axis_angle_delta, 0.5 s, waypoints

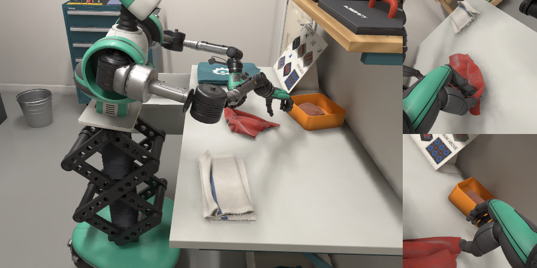R 622 98 868, 18 15 -97, 82 51 24, 42, tips 15 18 124, 21 75 126, 4 75 125, -13 76 121, -28 78 109. L 443 189 844, 1 1 -100, -9 100 1, 0, tips 14 -35 124, 22 -51 126, 5 -51 127, -13 -47 122, -28 -49 109. Base. Camera 325 -1205 1520, -1 86 -51, 100 2 2

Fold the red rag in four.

right position: -1.4 -0.3 -0.1; rotation: -0.08 0.22 -0.97 33.1; gripper: 4.2; thumb: 0.0 0.0 0.0; little: 0.0 0.0 0.0
left position: 0.3 -0.2 -0.5; rotation: 0.00 0.01 1.00 3.3; gripper: 0.0; thumb: 0.7 -4.4 -2.4; index: -0.4 2.7 -1.4; middle: 0.0 1.7 -0.9; ring: 0.0 0.0 0.0; little: 0.0 0.0 0.0
base: 0.0 0.0 0.0
